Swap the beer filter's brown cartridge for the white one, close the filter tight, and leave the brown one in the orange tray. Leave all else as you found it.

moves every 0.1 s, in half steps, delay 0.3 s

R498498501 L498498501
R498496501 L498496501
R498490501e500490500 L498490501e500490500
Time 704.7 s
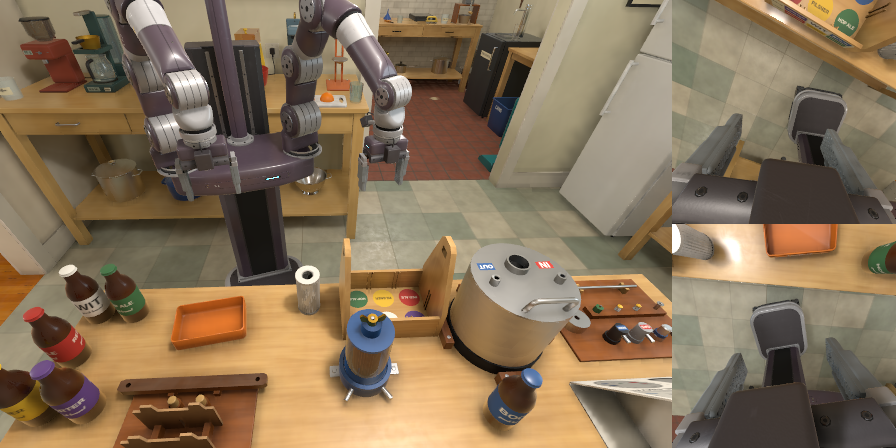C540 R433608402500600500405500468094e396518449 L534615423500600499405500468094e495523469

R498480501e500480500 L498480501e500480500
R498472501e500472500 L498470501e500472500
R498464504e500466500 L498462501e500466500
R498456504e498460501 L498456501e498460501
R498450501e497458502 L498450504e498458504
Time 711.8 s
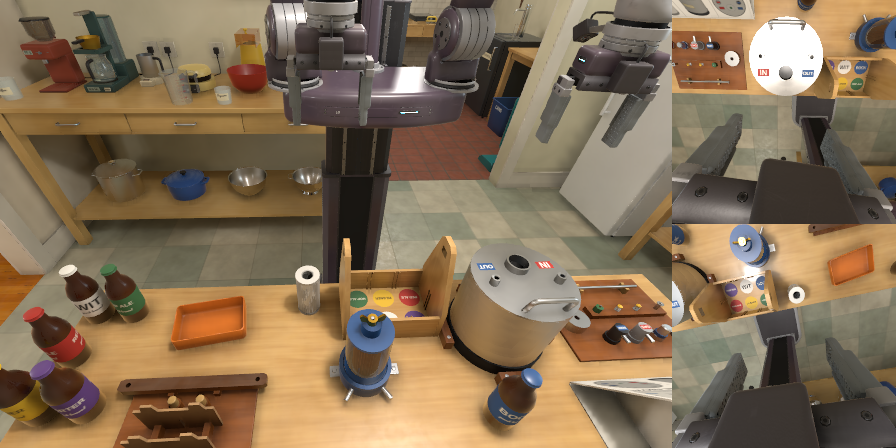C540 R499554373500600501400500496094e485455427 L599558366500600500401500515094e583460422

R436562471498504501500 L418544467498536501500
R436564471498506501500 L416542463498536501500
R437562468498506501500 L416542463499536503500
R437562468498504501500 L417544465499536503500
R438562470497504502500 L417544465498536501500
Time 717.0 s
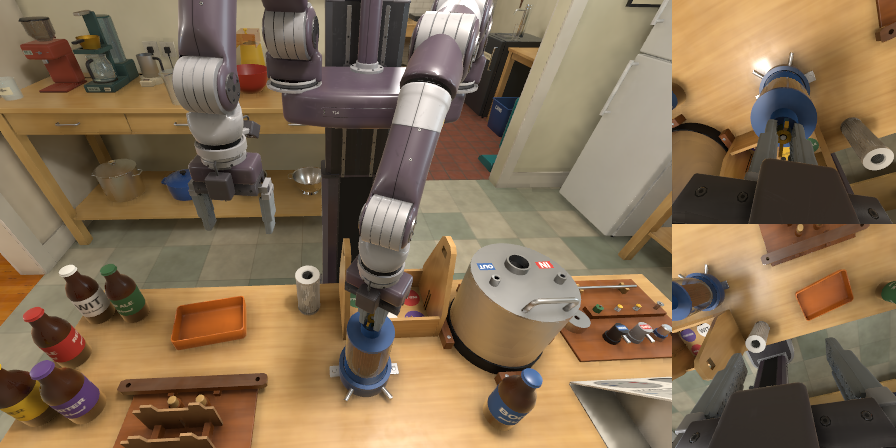C540 R463591353500600500400500506094e470476392 L521628330500600500410500545018e543526379

hold
L501498504500500500534
hold
hold
hold
L500498507500502500500
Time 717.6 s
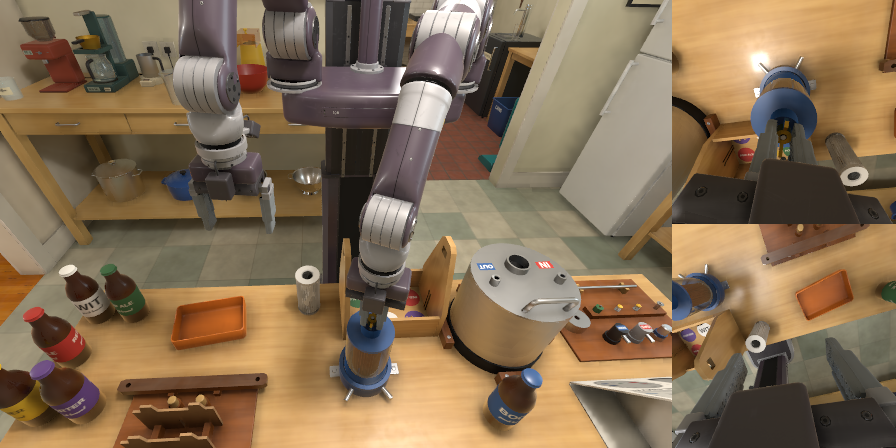C540 R463591353500600500400500506094e470476392 L521628330500600500404500527029e543525379

L490496538500514500500
L476492568500526500500
L462492551500530500500
L451494517501530502500
L454496476501530502500
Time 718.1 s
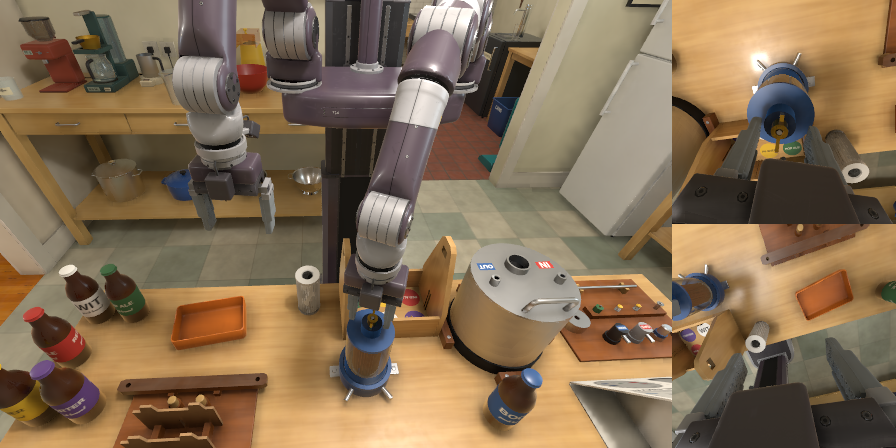C540 R463591353500600500400500506094e470476392 L520628333500600500405500532052e541523381

L469498451500532500500
L499498450500532500500
L533500467501530502500
L559498501499530503500
L570498534498532501500
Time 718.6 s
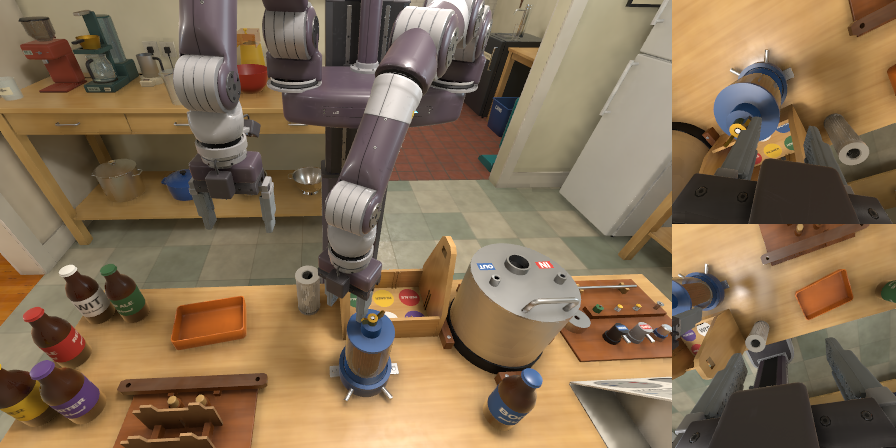C540 R463591354500600500400500506094e470476391 L509627334500600500418500558052e536527382

L559498564502530499500
L528496568501528497500
L486498554502530496500
L449496528502530499500
L441496492503530501500
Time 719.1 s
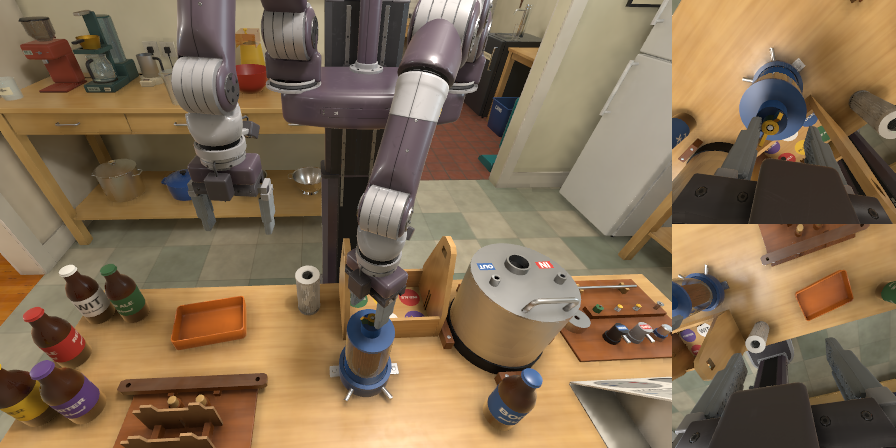C540 R463591353500600500400500506094e470476392 L520627334499600499437500578052e542519381

L455498463503530501500
L494500453500532500500
L536500460498532501500
L566498486499530503500
L578496511501530502500
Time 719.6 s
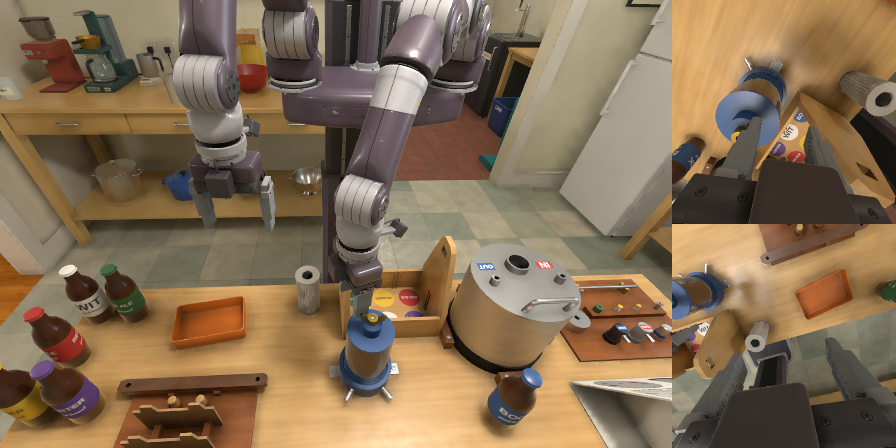C540 R462591354500600500400500506094e470476392 L512626338500600500464500593051e537522383

L564498536500530500500
L531498552499528498500
L490500556503530498500
L453498540502532499500
L438496509500532500500
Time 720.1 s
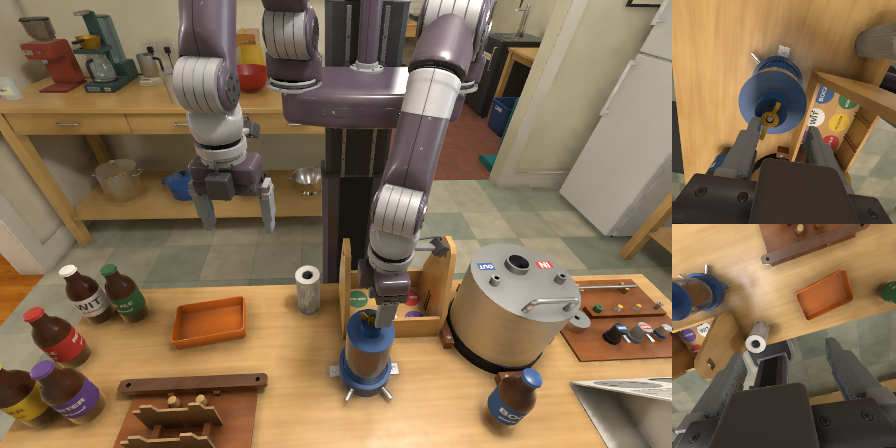C540 R463591353500600500400500506094e470476392 L526626335499600499494501600054e545518381

L451498478500530500500
L491498455501530502500
L531498447501530502500
L563498461498530501500
L576498484498530501500
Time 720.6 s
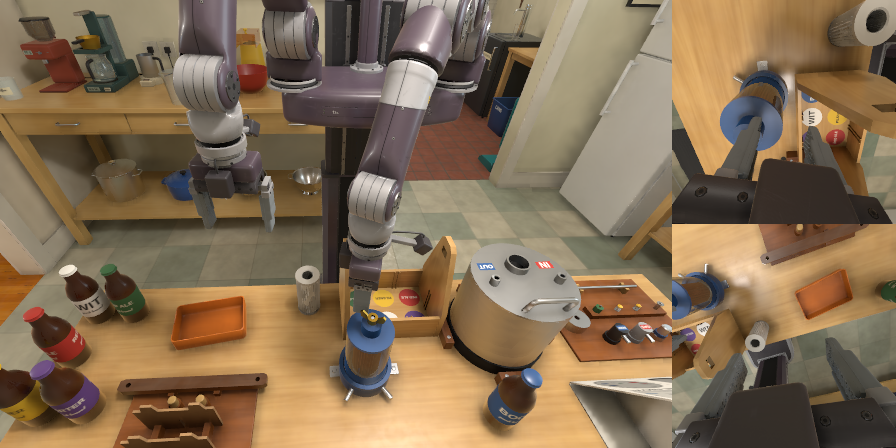C540 R462591354500600500400500506094e470476392 L517626341500600500522500597051e539518383

L562498515498530501500
L532498543500530500500
L494498558501530497500
L461498556502530499500
L445496526502532499500
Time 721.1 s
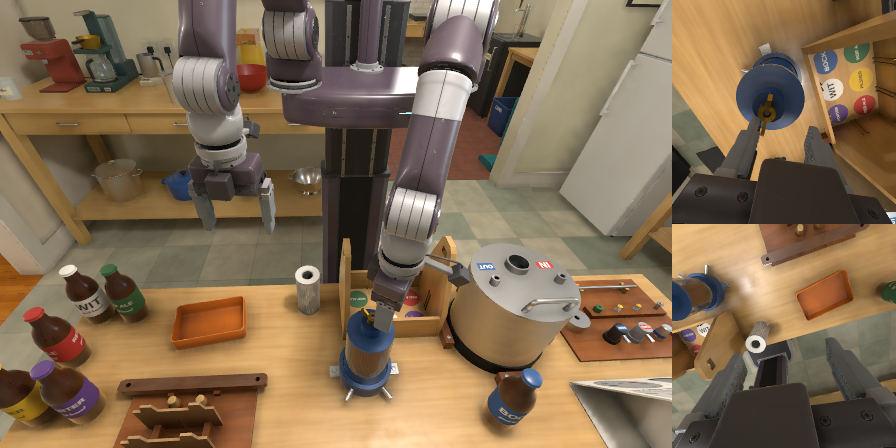C540 R463591353500600500400500506094e470476392 L530626333499600500550501587053e547518379

L455498488502530499500
L486500451501530502500
L516500433499532503500
L545498442498530501500
L553498461500530500500
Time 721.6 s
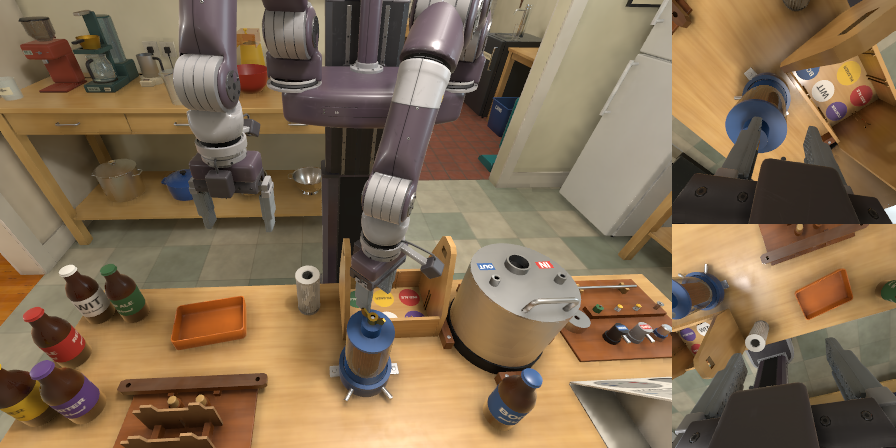C540 R463591354500600500400500506094e470476392 L523626341500600500571500571051e542517382

L510498483500530500500
L461500503498528501500
L453500516497516499500
L473502524
L490500517500500500500
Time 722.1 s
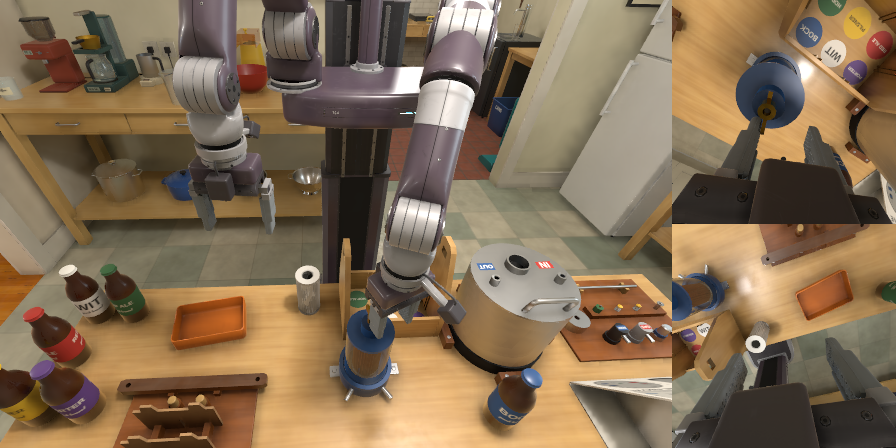C540 R463591353500600500400500506094e470476392 L528626327500600501590500544052e547525378

hold
hold
L504498502500500500460
L502498503500500500460
L502498503500500500466
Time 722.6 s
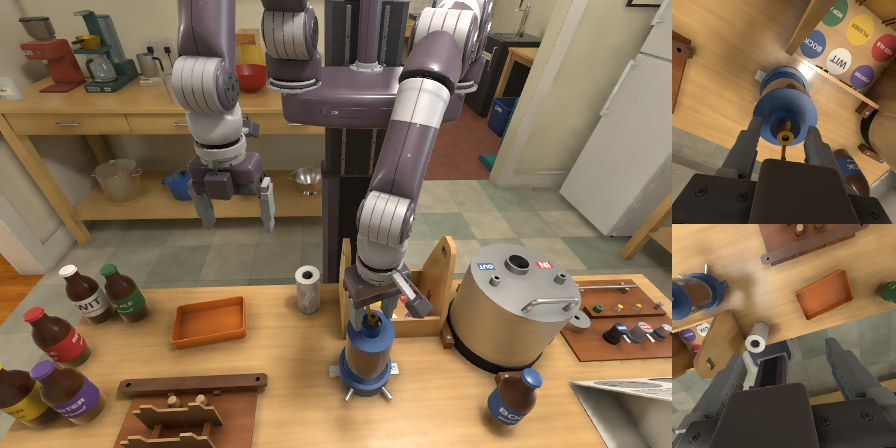C540 R462591354500600500400500506094e470476392 L520627330500600500593500537052e542525380

hold
hold
hold
hold
hold
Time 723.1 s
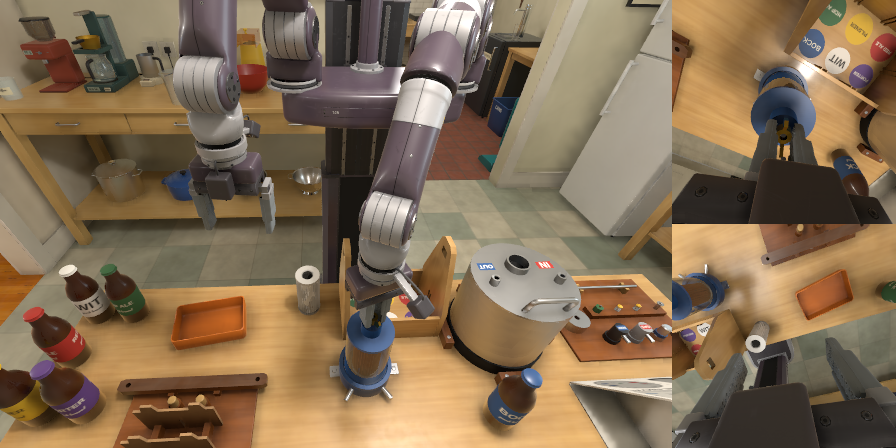C540 R463591353500600500400500506094e470476392 L521627330500600501593499537018e543525380

L498498501498454501500
L498496501498408501500
L499496503498392501500
L499496503500390500500
L499496503500390500500
L499494503499392498500
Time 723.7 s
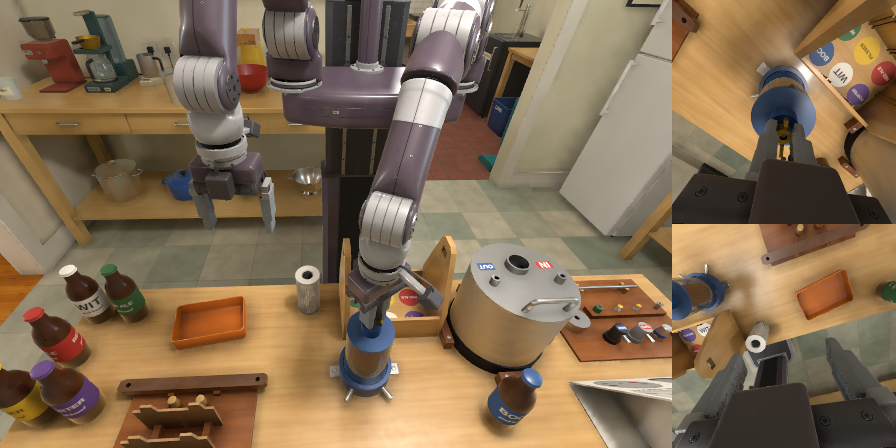C540 R463591353500600500400500506094e470476392 L521627330500600500575500566018e543525380

L499494503499392498500
L502494503500390500500
L501496504500390500500
L501496504500392500500
L501496504500392500500
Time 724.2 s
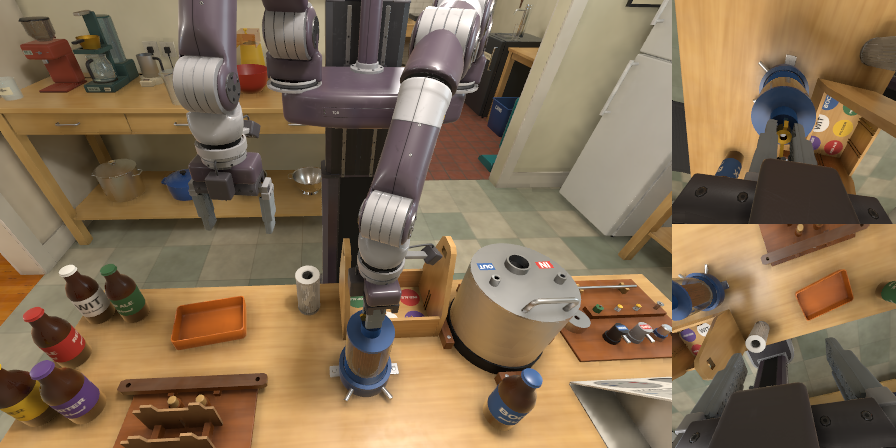C540 R463591353500600500400500506094e470476392 L521626330500600500480500598018e542524380

L501496504500398500500
L501498504500438500500
L501498504500480500500
hold
hold
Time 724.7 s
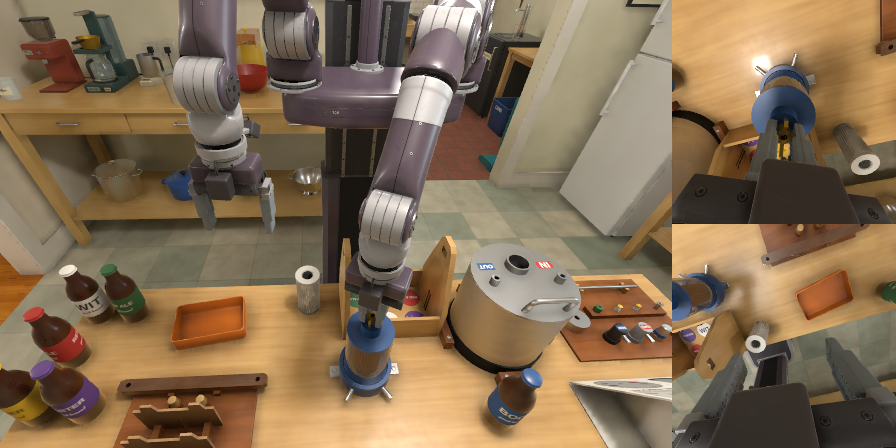C540 R463591353500600500400500506094e470476392 L521626330500600500406500533018e543524380

L501480504
L502462506500498500500
L515440507500494500500
L533430506500490500500
L561442507501478502500
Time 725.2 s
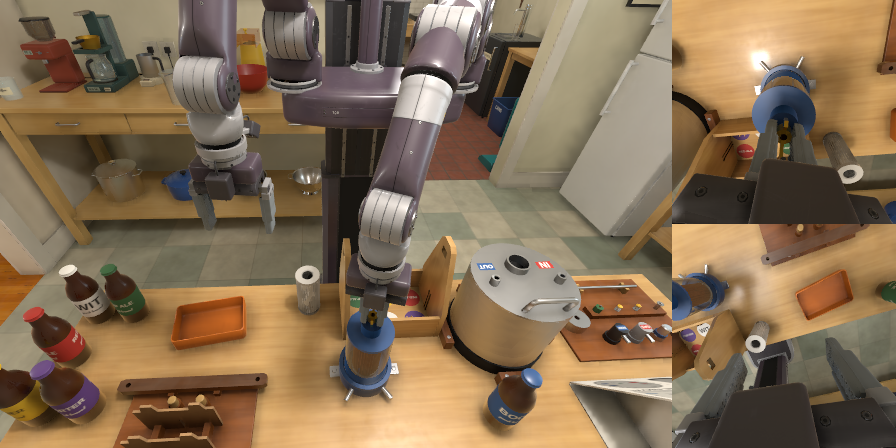C540 R463591353500600500400500506094e470476392 L521624330500600500403500525018e543523380

R506498501 L585462509503464501500
R521500495 L595472510502460499500
R538504488500498500500 L596478509501464497500
R560510478500494500500 L596480509499464498500
R580514468498490501500 L597480510500464500500
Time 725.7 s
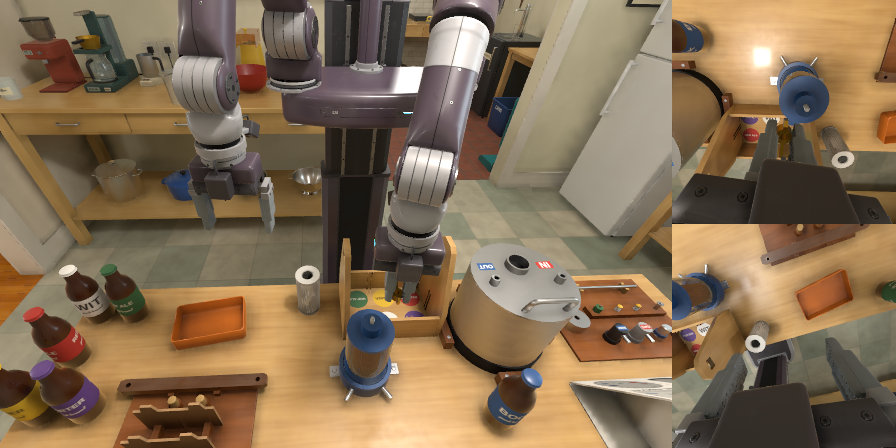C540 R463591353500600500400500506094e470476391 L533610331499600500400499506018e550507381

R591514466498490501500 L595478510502466499500
R594514464499490498500 L595478510502466499500
R594514464499490498500 L595480510500466500500
R593516465499490498500 L587480510499468498500
R591516466499490498500 L566484508501474497500
